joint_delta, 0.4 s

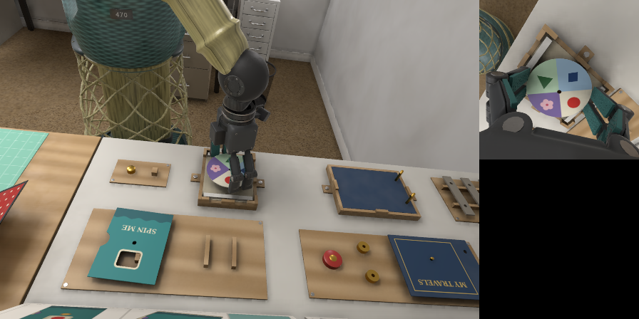R joints 130 -16 36 88 -26 -45 133, 702 227 39, 1 0 -100, 98 18 1, 102. Torso joints 540. Camera 1161 79 540, -68 25 -69, 22 97 13

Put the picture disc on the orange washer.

R495498495500500506499496
